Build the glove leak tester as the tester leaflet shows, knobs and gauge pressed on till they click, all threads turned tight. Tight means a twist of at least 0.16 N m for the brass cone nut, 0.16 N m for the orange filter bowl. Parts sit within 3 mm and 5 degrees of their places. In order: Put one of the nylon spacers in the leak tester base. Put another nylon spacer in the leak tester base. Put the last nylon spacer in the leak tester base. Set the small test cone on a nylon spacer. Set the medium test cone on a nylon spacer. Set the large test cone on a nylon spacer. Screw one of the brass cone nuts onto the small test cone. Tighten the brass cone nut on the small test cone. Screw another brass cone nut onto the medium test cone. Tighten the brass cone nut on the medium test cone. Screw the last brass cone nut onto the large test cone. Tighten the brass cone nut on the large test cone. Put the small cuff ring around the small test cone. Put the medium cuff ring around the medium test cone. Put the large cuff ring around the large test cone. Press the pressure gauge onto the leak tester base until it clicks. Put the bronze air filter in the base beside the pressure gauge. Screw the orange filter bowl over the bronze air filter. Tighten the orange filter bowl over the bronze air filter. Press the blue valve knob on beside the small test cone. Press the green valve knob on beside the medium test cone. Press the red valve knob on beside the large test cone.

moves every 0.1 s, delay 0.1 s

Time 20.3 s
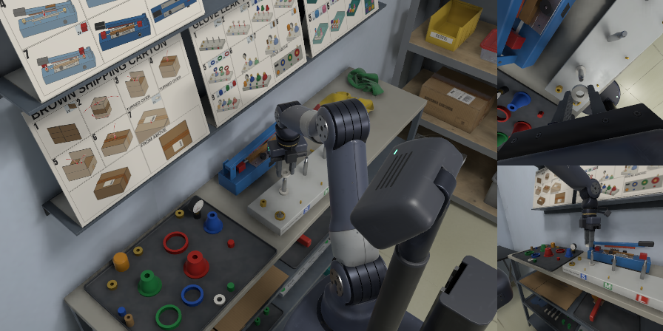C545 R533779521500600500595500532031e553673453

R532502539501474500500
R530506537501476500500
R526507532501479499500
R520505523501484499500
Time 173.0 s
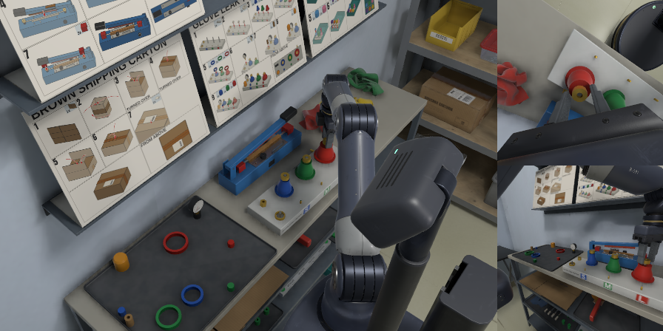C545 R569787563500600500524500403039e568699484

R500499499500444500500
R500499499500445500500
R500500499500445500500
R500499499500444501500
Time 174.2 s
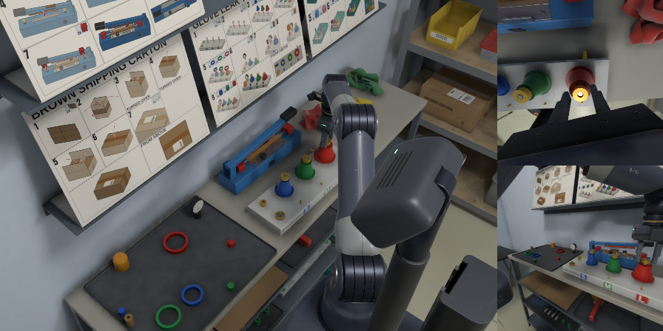C545 R569787563500600500539500592039e568700484

R500499499500445501500
R500499499500445501500
R500500499501447500500
R500499499501455500500
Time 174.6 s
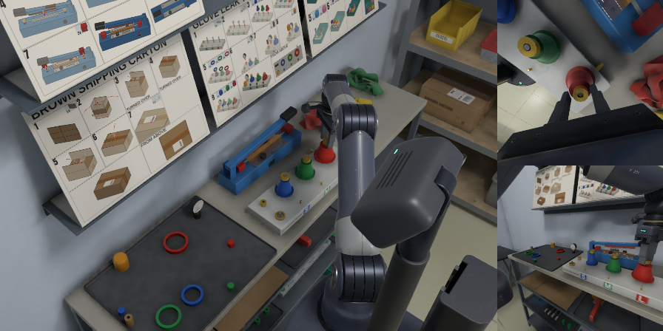C545 R569787563500600499458500591039e568700484

R500499499500465500500
R500499500500480500500
R500499499
hold
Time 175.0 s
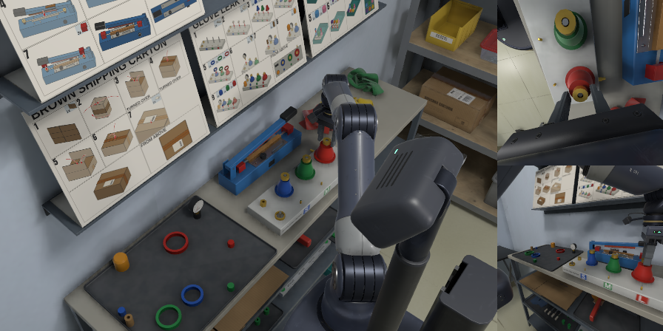C545 R569787563500600500418500557039e568700484

R500499499500501500477
hold
hold
hold
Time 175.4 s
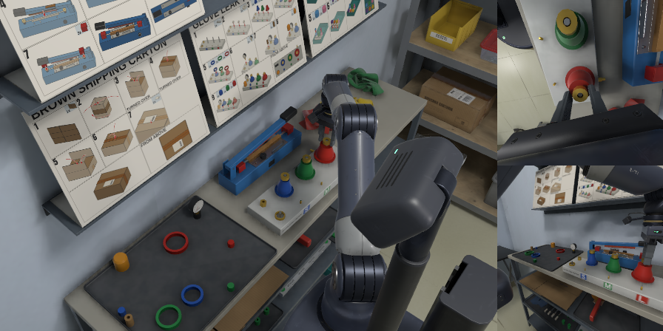C545 R569787563500600500418500557033e568700484

hold
hold
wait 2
R500499499500513500500
R500500499500529500500
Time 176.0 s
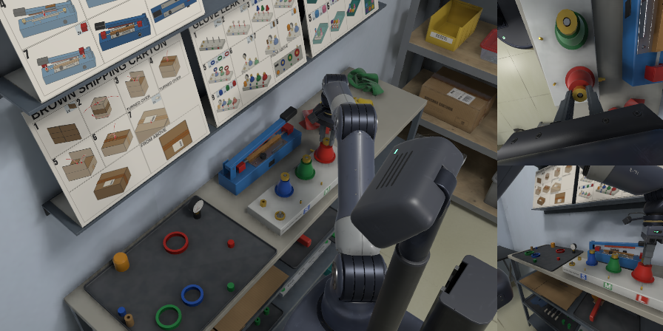C545 R569787563500600500419500559025e568700484

R500500499500542500500
R500500499500550500500
R500500499500554500500
R500500499500554500500
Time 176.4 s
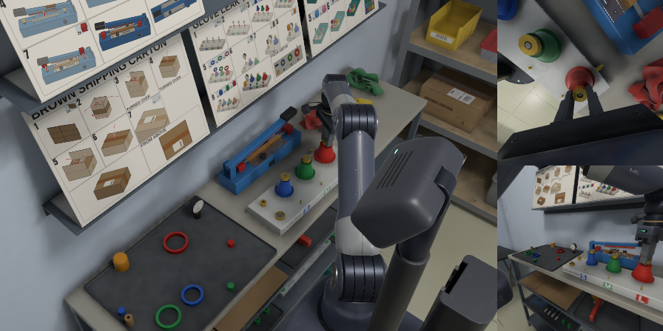C545 R569787563500600500472500596025e568700484

R501500499500556499500
R501500498500555499500
R500500498500555500500
R500500498500555500500
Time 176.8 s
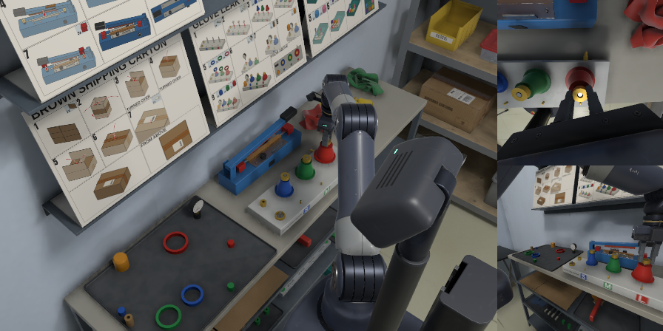C545 R569787563500600500544500590025e568699484

R500500498500555499500
R500500498499554500500
R500500498499555500500
R500500498500555499500
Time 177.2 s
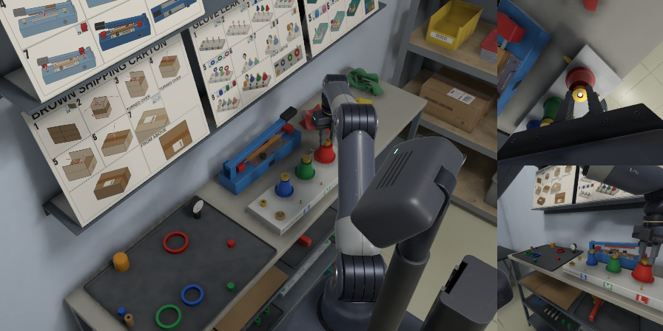C545 R569787563500600500598500518025e568699484

R500500498500555500500
R500500498499555500500
R500500498499555500500
R500500498500555500500
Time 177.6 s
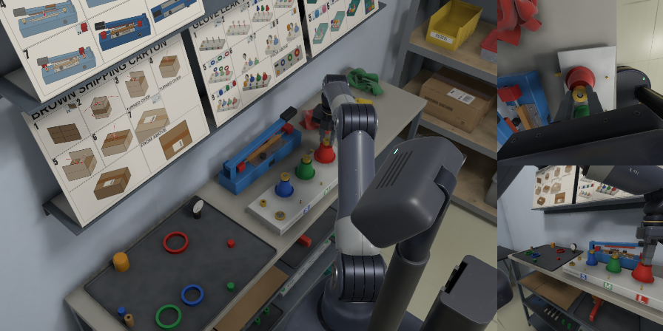C545 R569787563500600500585500448025e568699484

R500500498500556500500
R500500498499555500500
R500500498499555500500
R500500498500555500500
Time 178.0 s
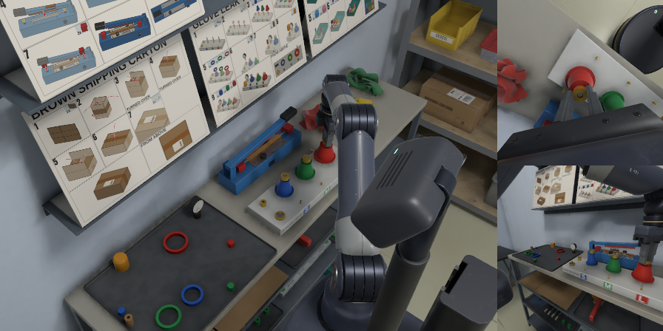C545 R569787563500600500518500402025e568700484

R500500498500554500500
R500500498499555500500
R500500499499555500500
R500500499500554500500
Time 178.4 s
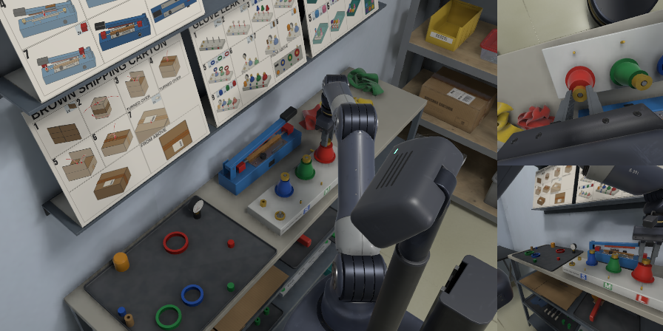C545 R569787563500600500440500420025e568699484

R500500499500546500500
R500499499499534500500
R500499499500519500500
R500499499500507500514
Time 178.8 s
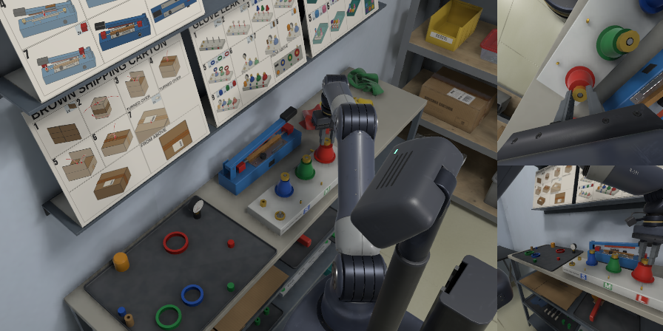C545 R569787563500600500402500479025e568700484

hold
hold
hold
R500499499500497500500
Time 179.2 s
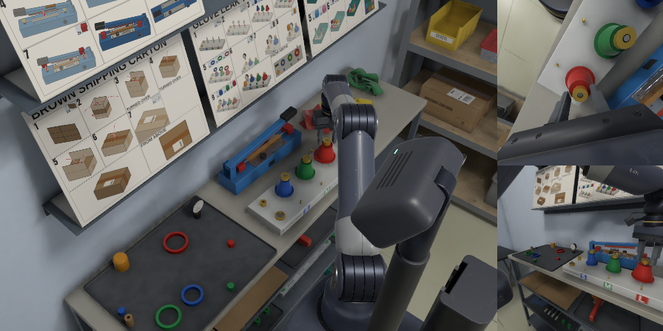C545 R569787563500600500402500482039e568700484

R500500499500486500500
R500500499500473500500
R500499499500459500500
R500499499500449500500
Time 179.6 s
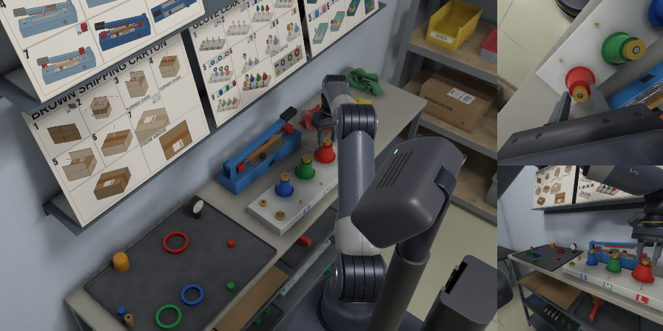C545 R569787563500600500407500462039e568700484

R500499499500445500500
R500499499500445501500
R500499499500445501500
R500499499500445500500
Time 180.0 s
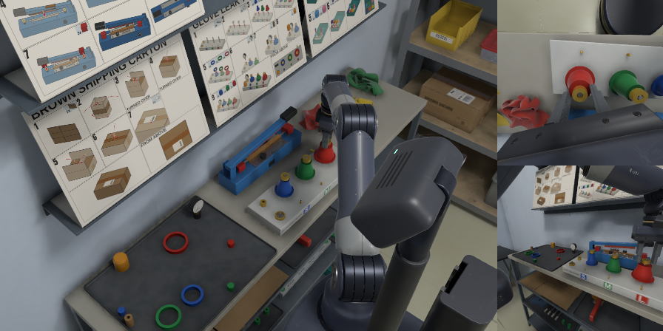C545 R569787563500600500473500404039e568700484

R500499499500446500500
R500499499500444500500
R500500499500444501500
R500499499500446501500
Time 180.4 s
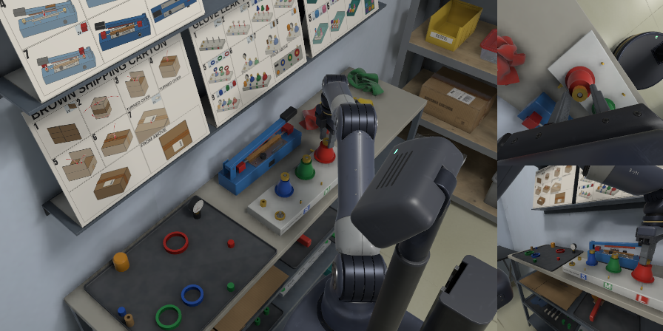C545 R569787563500600500553500415039e568700484

R501499499500445500500
R500499499500445500500
R500500499500445500500
R500499499500445500500
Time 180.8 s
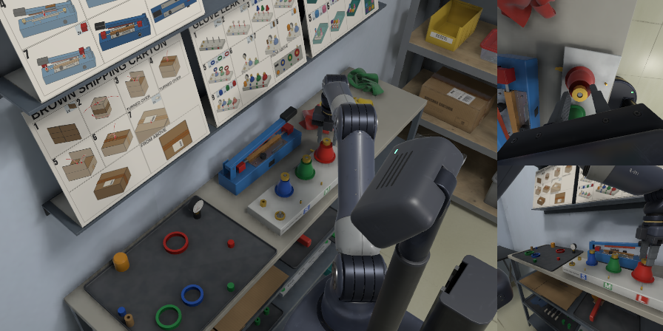C545 R569787563500600500598500482039e568700484

R500499499500446500500
R500499499500444501500
R500499499500445501500
R500499499500446500500
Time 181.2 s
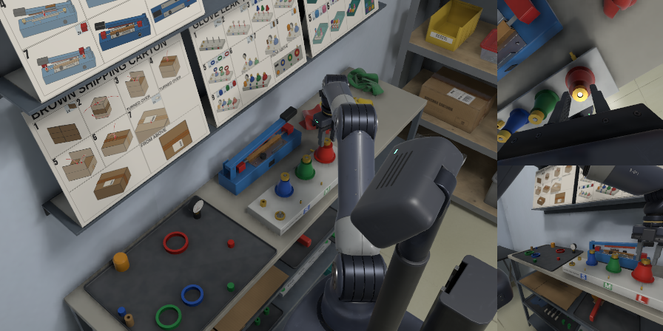C545 R569787563500600500579500561039e568700484

R500499499501445500500
R500500499500444500500
R500499499500446500500
R500499499500445500500
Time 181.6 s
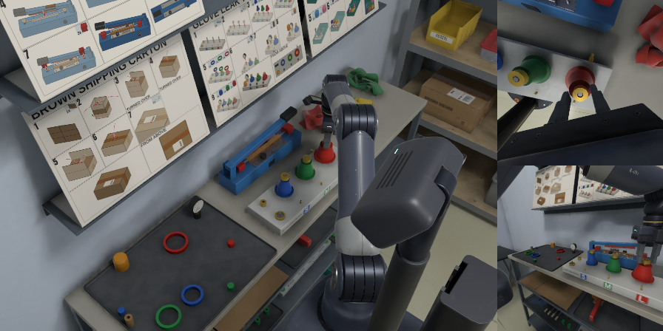C545 R569787563500600500518500598039e568700484

R500499499500445500500
R500500499500447500500
R500499499500454501500
R500499499500465501500
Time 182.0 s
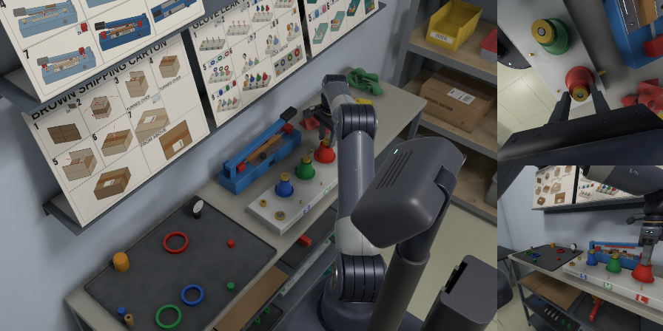C545 R569787563500600500434501575039e568700484

R500499499501480500500
hold
R500499499500499500500
R500499499500500500477
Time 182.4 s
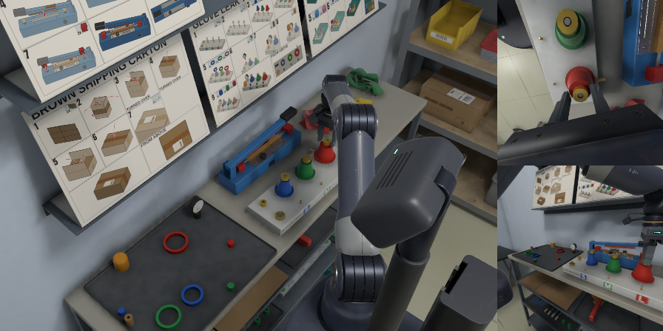C545 R569787563500600500417500556039e568699484

hold
R500499499
hold
hold
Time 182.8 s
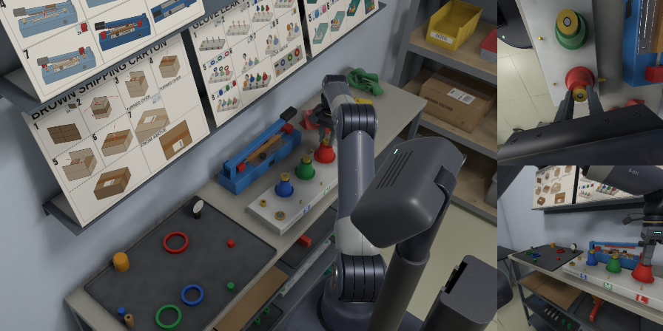C545 R569787563500600500417500556025e568700484

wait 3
R501499499500514500500
R501499499500529500500
R501499499500542500500
R501499499500550500500
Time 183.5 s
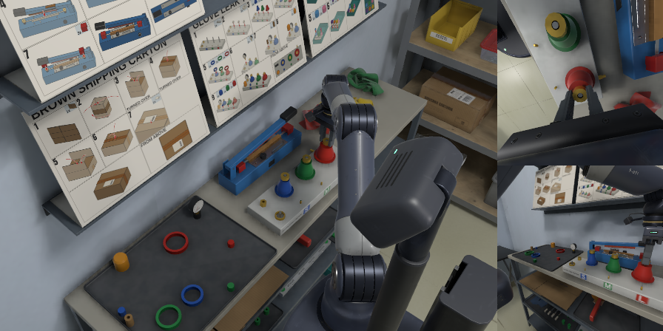C545 R569787563500600500431500573025e568700484

R501499499500554500500
R501499499500555500500
R501499499500556500500
R501499498500556499500
